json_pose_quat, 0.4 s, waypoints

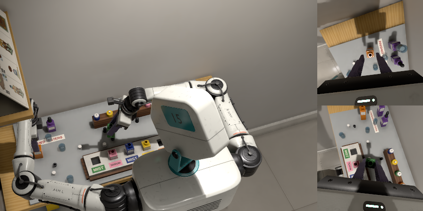R 466 130 148, 16 37 -91, 91 -41 0, 32. L 515 440 111, 0 0 -100, 99 -15 0, 47. Base. Camera -544 404 1728, 54 -26 -80, -35 -94 7
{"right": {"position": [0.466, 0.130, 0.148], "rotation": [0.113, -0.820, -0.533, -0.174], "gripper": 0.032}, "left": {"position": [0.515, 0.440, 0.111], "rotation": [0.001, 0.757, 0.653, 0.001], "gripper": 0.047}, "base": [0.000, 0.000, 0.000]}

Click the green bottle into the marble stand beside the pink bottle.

{"right": {"position": [0.413, 0.201, 0.118], "rotation": [0.142, -0.721, -0.660, -0.154], "gripper": 0.022}, "left": {"rotation": [0.002, 0.757, 0.653, 0.001]}}
